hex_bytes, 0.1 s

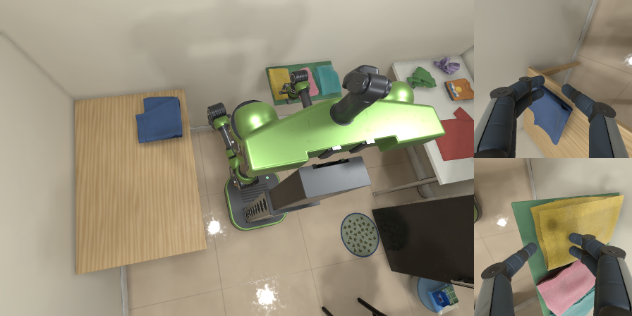R 430 1356 836, -7 89 44, -16 -45 88, 50, tips 0 -34 146, 12 33 147, -12 33 146. L -27 1312 636, -21 79 58, 27 61 -74, 26, tips 0 22 146, 12 -21 146, -12 -21 146. Base. Camera 1524, 8 95 29, 100 -9 0

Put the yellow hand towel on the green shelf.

7FC7F6827859803800AC88008267F38007F38008007F3800800800800800800800CB3800800800800800800800800800800800800
